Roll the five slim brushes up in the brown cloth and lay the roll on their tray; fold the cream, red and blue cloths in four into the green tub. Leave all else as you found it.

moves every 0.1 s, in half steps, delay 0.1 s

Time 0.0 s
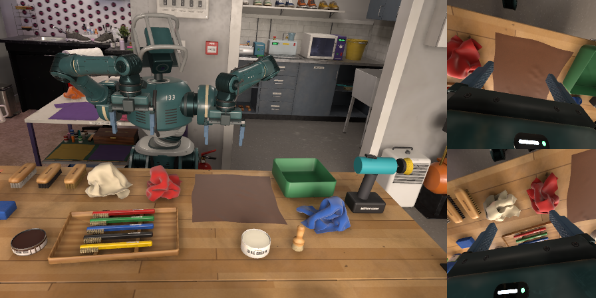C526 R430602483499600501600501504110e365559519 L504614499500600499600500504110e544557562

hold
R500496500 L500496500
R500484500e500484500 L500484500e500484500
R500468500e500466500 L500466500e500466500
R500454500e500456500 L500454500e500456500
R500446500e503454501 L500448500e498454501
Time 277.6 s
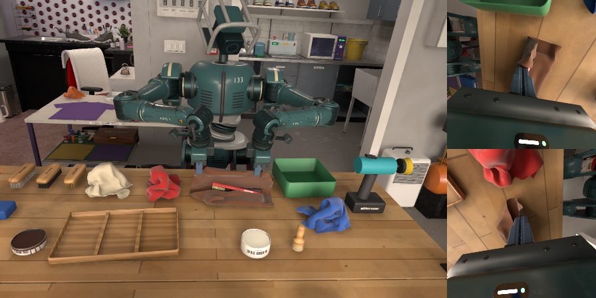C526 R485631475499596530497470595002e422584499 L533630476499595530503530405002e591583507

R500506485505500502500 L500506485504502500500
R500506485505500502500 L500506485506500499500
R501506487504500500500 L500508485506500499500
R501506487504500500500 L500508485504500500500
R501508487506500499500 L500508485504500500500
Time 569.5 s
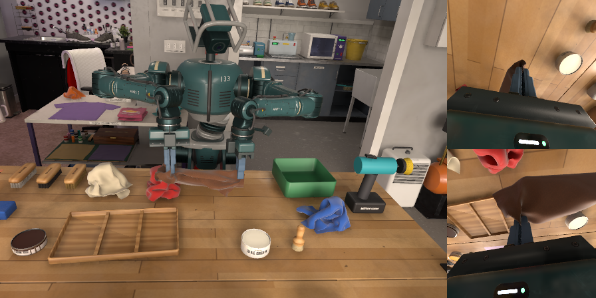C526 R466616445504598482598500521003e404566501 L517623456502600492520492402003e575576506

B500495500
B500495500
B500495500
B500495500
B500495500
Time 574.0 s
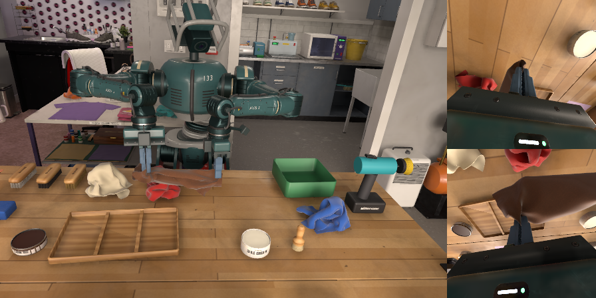C526 R448616445504598482598500521003e387566500 L500623455502600492520492402003e558576505

B500495500
B500495501
B500495501
B500495500
B500494499
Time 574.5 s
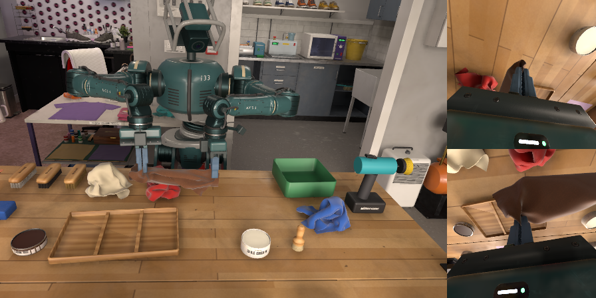C526 R446616444504598482598500521003e384566500 L497623455502600492520492402003e556576505

B500494500
B500495500
B500495500
B500495500
B500495500
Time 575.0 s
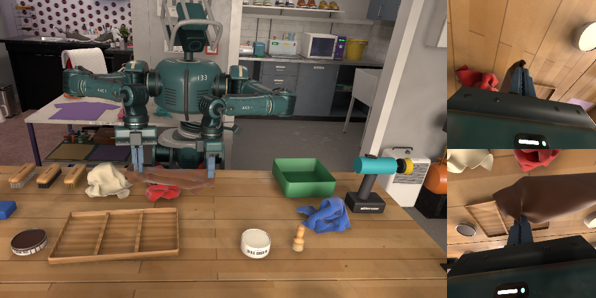C526 R443616444504598482598500521003e381566500 L494623455502600492520492402003e552576505

B500495500
B500495500
B500495500
B500495500
B500495500
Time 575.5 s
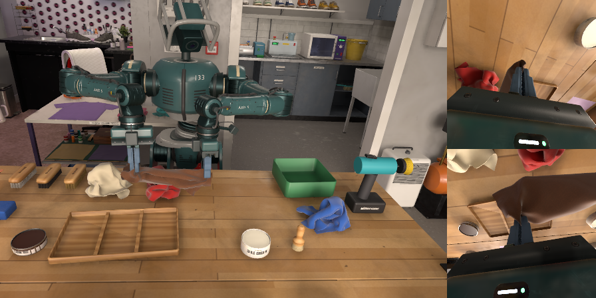C526 R440616444504598482598500521003e378566500 L491623455502600492520492402003e550576505

B500496500
B500496500
B500496500
B500496500
B500497500
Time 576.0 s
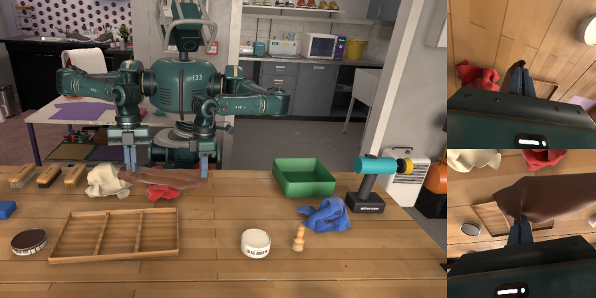C526 R438616444504598482598500521003e376566500 L489623455502600492520492402003e547576505

B500497500
B500497500
hold
B500498500
hold
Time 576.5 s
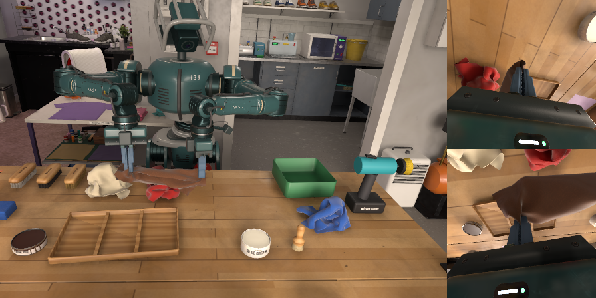C526 R436616444504598482598500521003e374566500 L487623455502600492520492402003e546576505

hold
B500499500
hold
hold
B500498500
